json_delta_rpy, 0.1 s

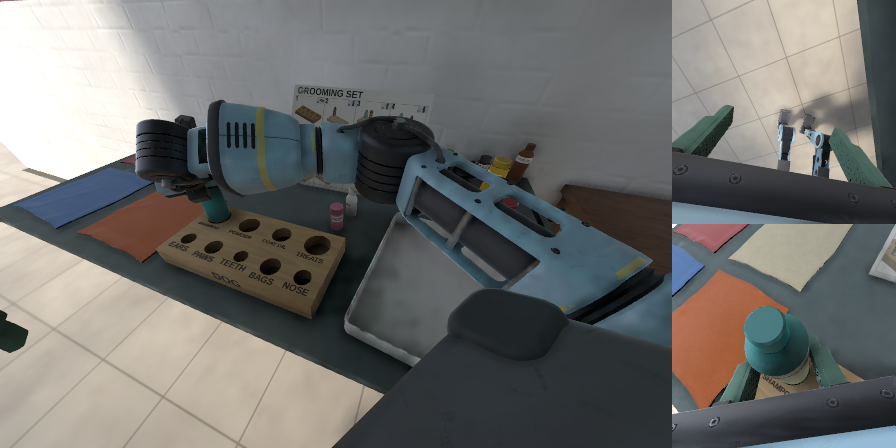R 742 -64 126, 71 -15 -69, -20 -98 1, 51. L 472 214 180, 0 0 -100, 0 -100 0, 110. Base. Head -35 41. Camera 216 -49 404, 61 -44 -66, -58 -81 0

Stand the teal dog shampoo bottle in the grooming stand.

{"right": {"position": {"x": 0.2, "y": -0.2, "z": -2.3}, "grip": 0.43}}
